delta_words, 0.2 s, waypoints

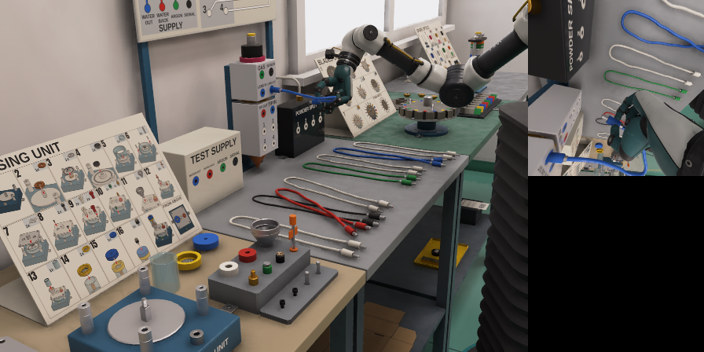R 136 353 1565, -77 27 -58, 31 95 4, 2, tips 18 34 106, 19 57 108, 7 45 62, -10 43 56, -22 41 51. Base. Camera 548, -1 34 94, 100 4 0

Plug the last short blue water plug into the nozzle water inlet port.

R left 33 down 4 near 32 tipaway 2 cw 1 tipleft 12 close 2t502522486i505477482m500500500r500499500l500500500 B500500500
